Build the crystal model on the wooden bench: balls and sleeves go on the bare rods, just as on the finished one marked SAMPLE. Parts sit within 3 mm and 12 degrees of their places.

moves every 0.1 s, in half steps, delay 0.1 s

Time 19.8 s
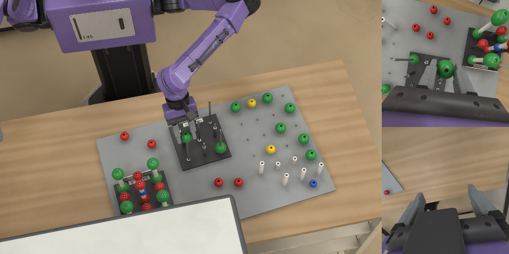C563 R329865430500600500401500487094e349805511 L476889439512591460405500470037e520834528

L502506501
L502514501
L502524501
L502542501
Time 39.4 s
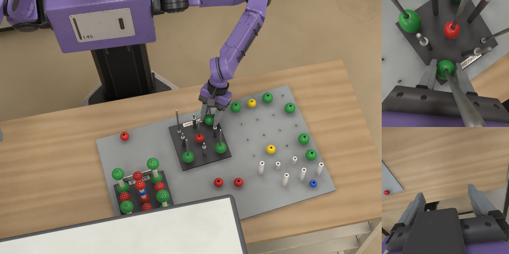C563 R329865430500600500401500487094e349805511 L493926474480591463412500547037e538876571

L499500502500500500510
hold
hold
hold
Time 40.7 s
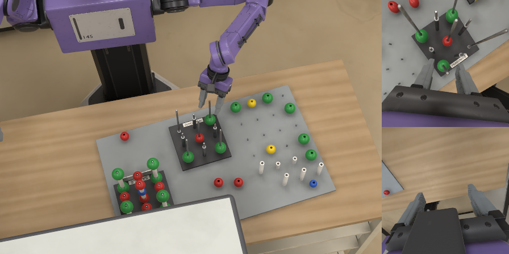C563 R329865430500600500401500487094e349805511 L493902474480591463412500547047e538872568

L555402479500480500500
L593446464500466500500
L624486452500456500500
L639510446500452500503
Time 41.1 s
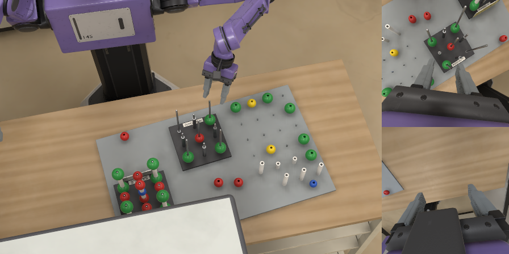C563 R329865430500600500401500487094e349805511 L500884471483591461408500539047e539865565

L642522445500450500500
L642528445500450500500
L641534447500448497500
L641538447500448497500
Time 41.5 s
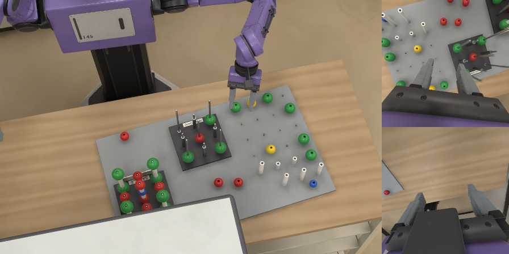C563 R329865430500600500401500487094e349805511 L521886463493591459401499515050e539864564

L641544447500448497500
L641548447500450497500
L638552447500450497500
L634558449500452497500
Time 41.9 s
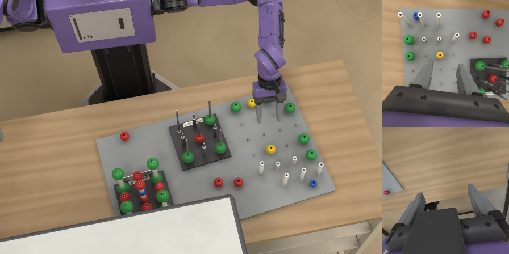C563 R329865430500600500401500487094e349805511 L542892455504591459401499488050e538860559

L631566450498452499500
L626574454498454499500
L616588456498458499500
L602598463500464497500
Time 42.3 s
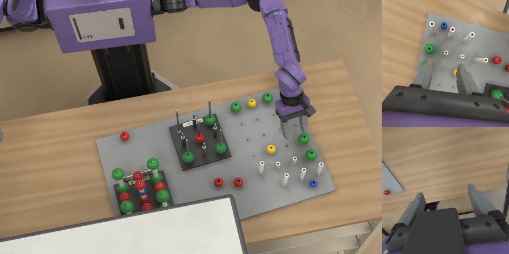C563 R329865430500600500401500487094e349805511 L562902447514591462407499463050e536855550

L575598473498474496500
L547588483498484496500
L523562492
L510536497498496499500
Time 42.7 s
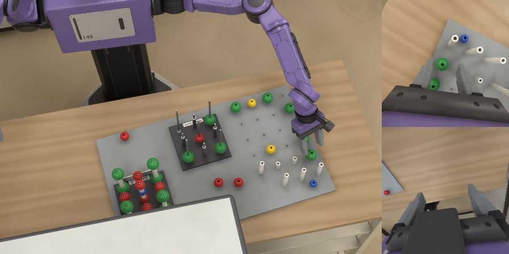C563 R329865430500600500401500487094e349805511 L576916442521591465414500448050e534856539

hold
hold
hold
hold
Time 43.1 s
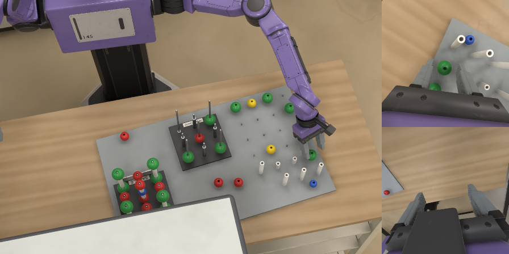C563 R329865430500600500401500487094e349805511 L577920441522591464415500447050e534858538

L499524502
L499546502
L497560500
L498554499
L500536500
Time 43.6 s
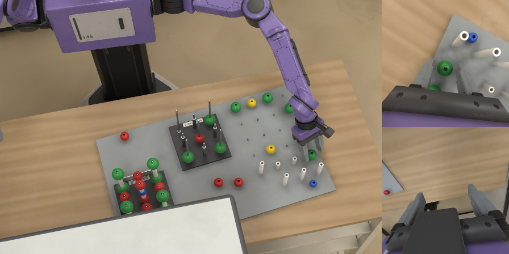C563 R329865430500600500401500487094e349805511 L577926441522591464415500447050e534859537

hold
L500506500
hold
hold
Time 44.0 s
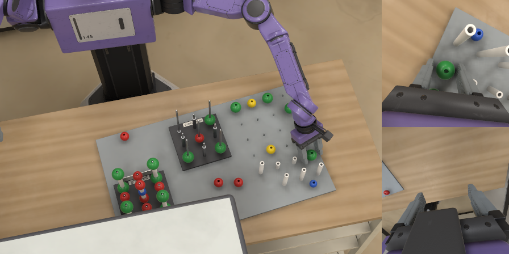C563 R329865430500600500401500487094e349805511 L577930441522591464415500447050e533861536

L500500500500500500478
hold
hold
hold
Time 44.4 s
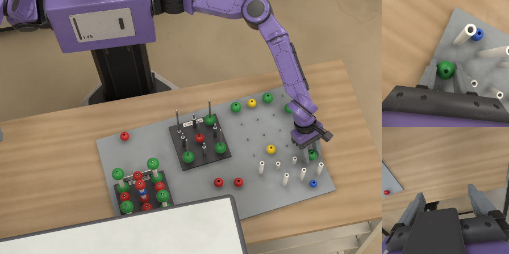C563 R329865430500600500401500487094e349805511 L577930441522591464415500447036e533861536

L499494502
L497470500
L493442502
L474410505
L449394512
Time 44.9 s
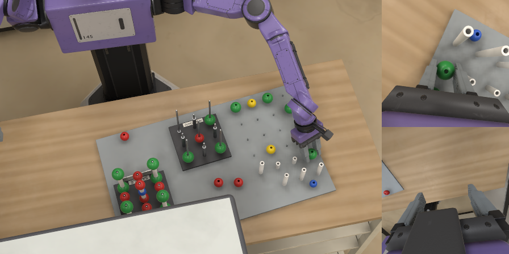C563 R329865430500600500401500487094e349805511 L577927441522591464415500447036e534860537

L420394518500498500500
L397402521
L381418527502496501500
L371428527
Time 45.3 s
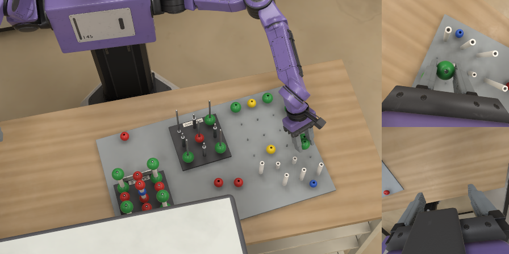C563 R329865430500600500401500487094e349805511 L567911443523590464415500447036e535855545

L366438531502496501500
L361444530
L358450532500496500500
L358454532
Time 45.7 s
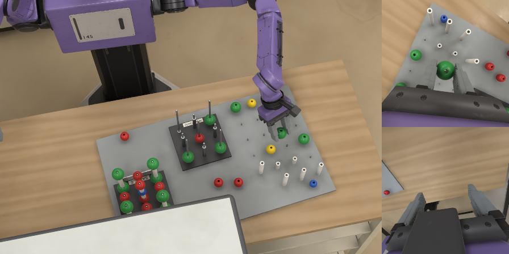C563 R329865430500600500401500487094e349805511 L547901448523591464416500445036e536854551

L356460533500496500500
L356462533
L354466534502496501500
L354468534
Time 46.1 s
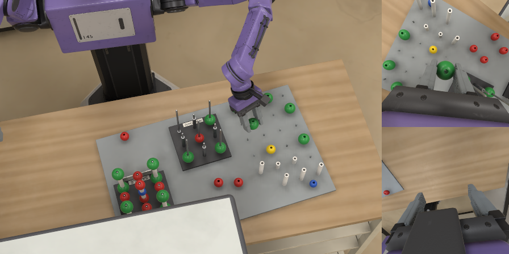C563 R329865430500600500401500487094e349805511 L525894453524590464418500443036e536851552

L352472533502496501500
L352474533
L352478533
L351482534502498501500e463446446
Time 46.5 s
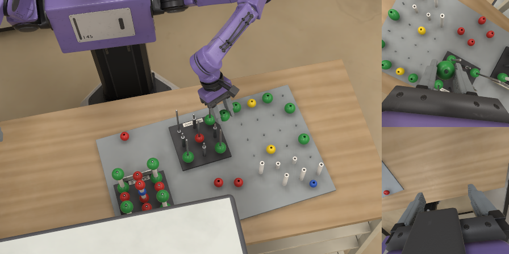C563 R329865430500600500401500487094e349805511 L503889458525590465419500442036e533844548

L352486533502496501500e456448438
L356492533
L377504529
L405516522
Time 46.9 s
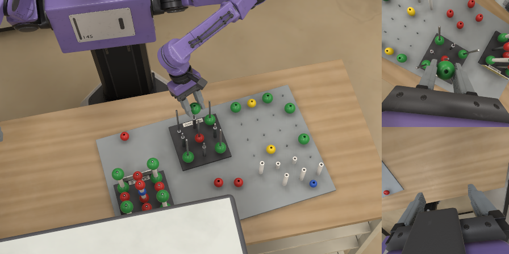C563 R329865430500600500401500487094e349805511 L480887463526590466420500440036e527836540

L442518515
hold
hold
L496502502
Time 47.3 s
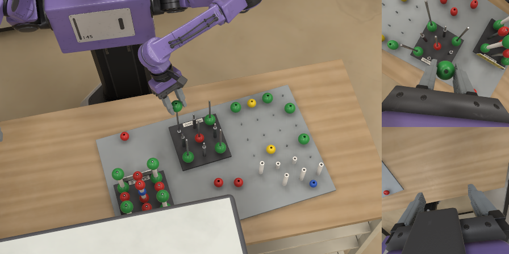C563 R329865430500600500401500487094e349805511 L469889466526591466420500440036e522832534

hold
hold
hold
hold
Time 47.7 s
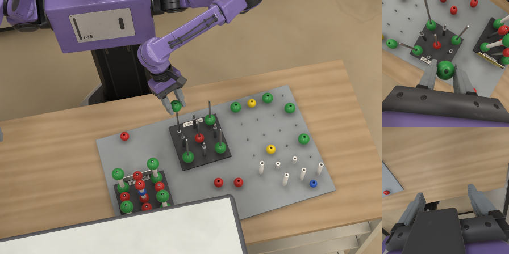C563 R329865430500600500401500487094e349805511 L468889466525591466420500440036e522832533

L501502498
L501506498
L501514498
L501524498
L500536500
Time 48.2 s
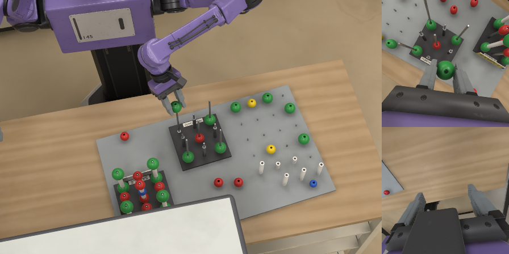C563 R329865430500600500401500487094e349805511 L468890466525591466420500440036e522833533

L500550500
L500570500
L500590500
L500606500
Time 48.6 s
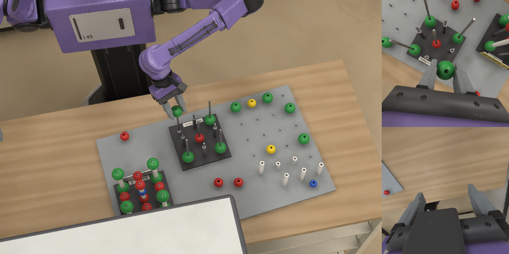C563 R329865430500600500401500487094e349805511 L468898466525591466420500440036e523835531

L499616502
L499614502
L499604502
L499584502
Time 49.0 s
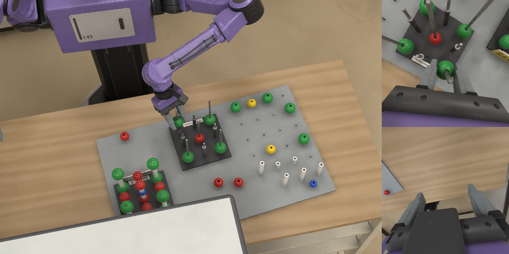C563 R329865430500600500401500487094e349805511 L468916466525591467420500440036e523840527

L499562502
L499538502
hold
hold
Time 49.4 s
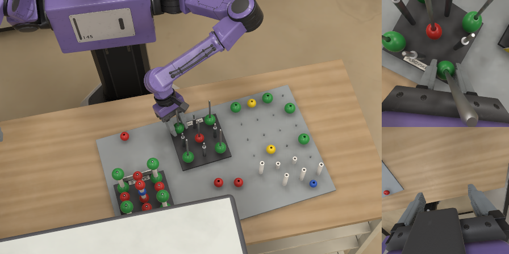C563 R329865430500600500401500487094e349805511 L468925466525591466420500440036e522845523

hold
hold
L500500500500500500511
hold
hold
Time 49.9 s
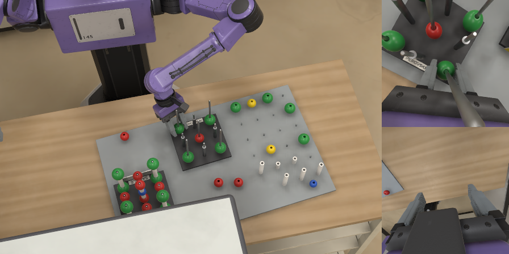C563 R329865430500600500401500487094e349805511 L468926466525591466420500440047e522845523

hold
L500484500
L500456500
L500420500
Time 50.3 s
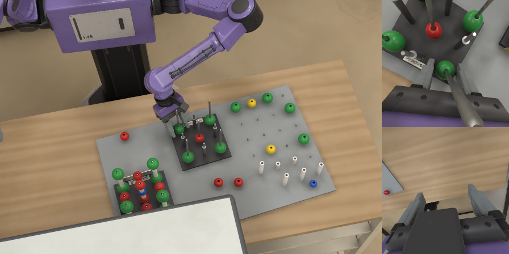C563 R329865430500600500401500487094e349805511 L468925466525591466420500440047e522845523

L500388500
L504368498
L512360497
L534368488500504500500
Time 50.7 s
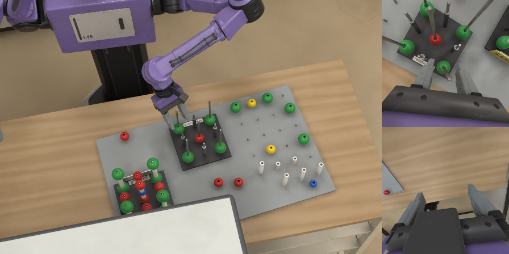C563 R329865430500600500401500487094e349805511 L469909465525591466420500440047e523840528

L566388474500508500500
L596416461501512498500
L619442453501514498500
L631462447501516498478
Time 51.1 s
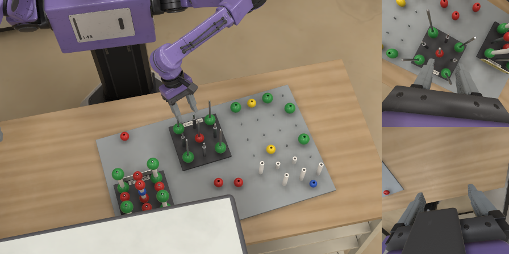C563 R329865430500600500401500487094e349805511 L478892462524591465417500444047e526837537

L635474445500516500500
L637484445500516500500
L637492445498516499500
L639500443498516499500
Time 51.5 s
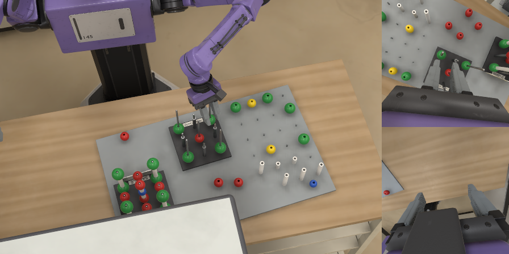C563 R329865430500600500401500487094e349805511 L499887453520591464413500451025e531841544

L639510443498516499500
L637516445498516499500
L637524445500516497500
L635534448500516497500
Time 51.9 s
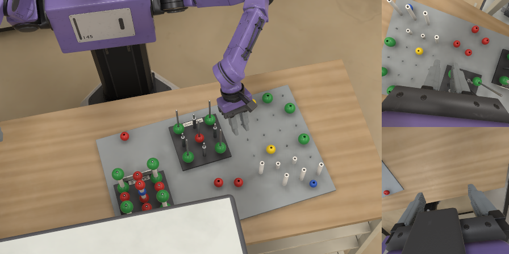C563 R329865430500600500401500487094e349805511 L520888444516591462409499459025e533846546

L633544447498516499500
L624560450498516499500
L610580455498514499500
L585602466498510499500
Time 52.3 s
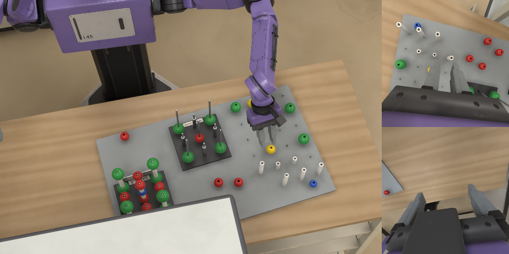C563 R329865430500600500401500487094e349805511 L540895436513591461406500467025e533848542

L554622477
L527626487
L509616494
L501586498
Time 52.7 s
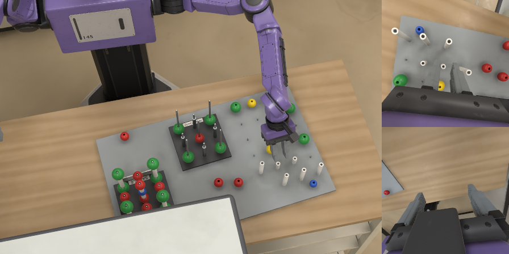C563 R329865430500600500401500487094e349805511 L549913432512591460404500470025e533853537

L499552502
hold
hold
hold
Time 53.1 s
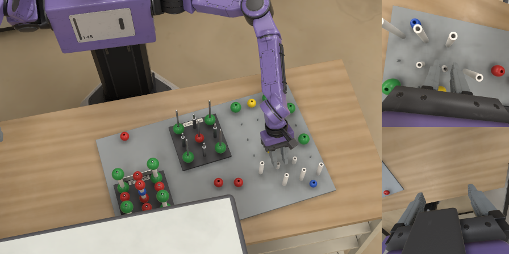C563 R329865430500600500401500487094e349805511 L549921432512591460405500470025e533856536

hold
L498522499
L496540499
L496552499
L497546500
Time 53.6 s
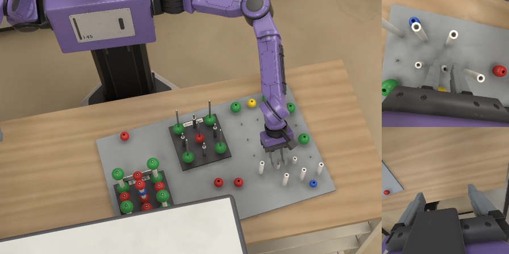C563 R329865430500600500401500487094e349805511 L549924432512591460405500470025e533857536

L499530502
hold
L500506500
L500502500
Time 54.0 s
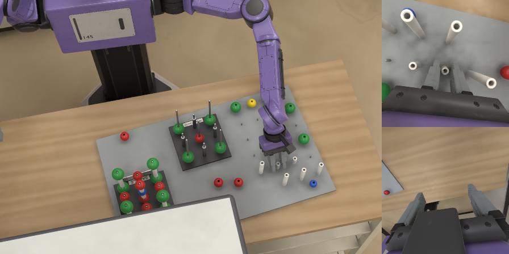C563 R329865430500600500401500487094e349805511 L548930432512591460405500470025e533859535

hold
L500500500500500500482
hold
hold
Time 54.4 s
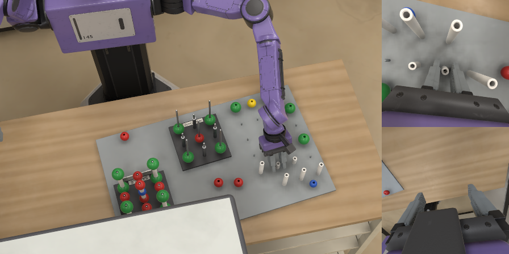C563 R329865430500600500401500487094e349805511 L548930432512591460404500470020e533859535

hold
L500494500
L500470500
L497438500
L489402505
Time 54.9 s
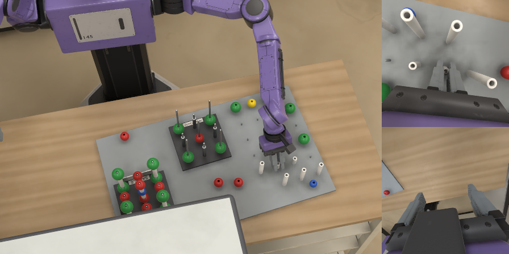C563 R329865430500600500401500487094e349805511 L549929432512591460405500470013e533859535

L476378509
L453370517
L434372526
L414384533
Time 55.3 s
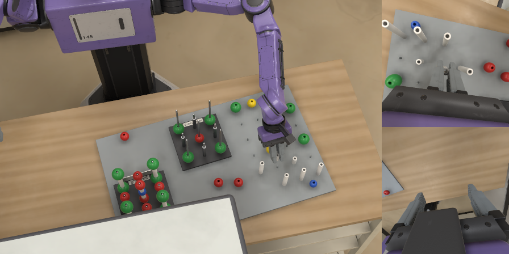C563 R329865430500600500401500487094e349805511 L546913433512590459404500470013e533854539

L400394538
L386410543
L377422546
L370436549
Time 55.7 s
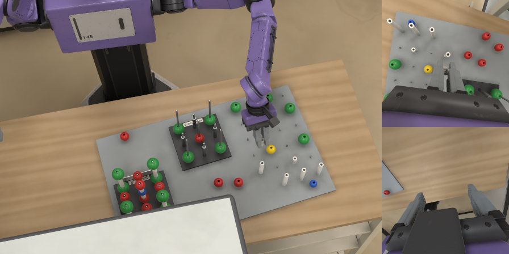C563 R329865430500600500401500487094e349805511 L532896439512590459404500470013e534849545

L364446549
L362458553
L359468553e492478497
L358484555
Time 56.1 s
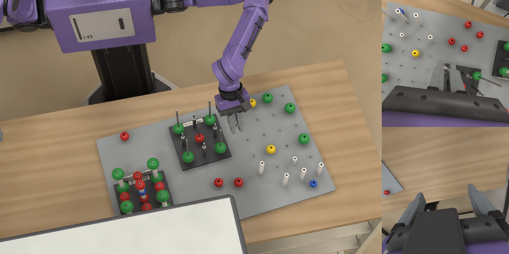C563 R329865430500600500401500487094e349805511 L512887446513590459405500470013e533846547

L362502553
L388522542
L419538530
L454534518
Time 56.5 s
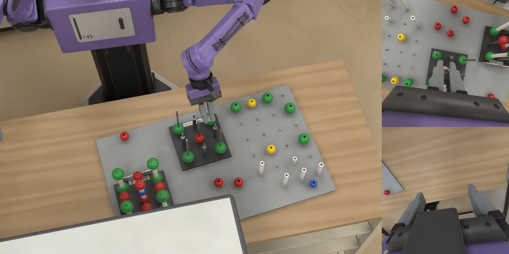C563 R329865430500600500401500487094e349805511 L491885454513590459405500470013e532842545

hold
L492510504
hold
hold
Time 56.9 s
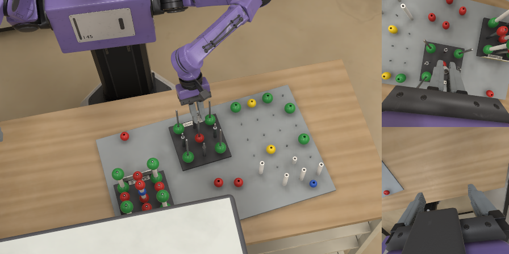C563 R329865430500600500401500487094e349805511 L485889456512591460404500470013e531842544

hold
L500502500
L500506500
L499514502
